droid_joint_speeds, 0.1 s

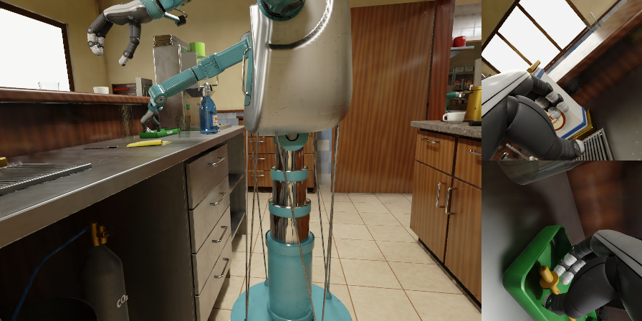R joints 79 35 -106 51 46 -56 45, 610 -461 923, -19 -49 -85, 97 -25 -7, 27, tips 15 26 125, 21 68 125, 4 67 126. L joints 75 73 -71 144 30 -75 75, 453 255 1163, 41 0 -91, -91 0 -41, 44, tips 15 -17 124, 21 -76 125, 4 -77 125. Torso joints 400. Base. Camera 129 944 1026, 4 -98 -18, -100 -3 -4

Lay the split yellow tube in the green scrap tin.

[0.00, 0.02, 0.00, 0.04, -0.01, -0.01, 0.02, 0.72, 0.000, 0.000, 0.000, 0.000, 0.000, 0.000, 0.000, 0.000, 0.000, 0.00, 0.00, 0.00, 0.00, 0.00, 0.01, 0.00, 0.54, 0.000, 0.000, 0.000, 0.000, 0.000, 0.000, 0.000, 0.000, 0.000, 0.000, 0.000, 0.000, 0.00]
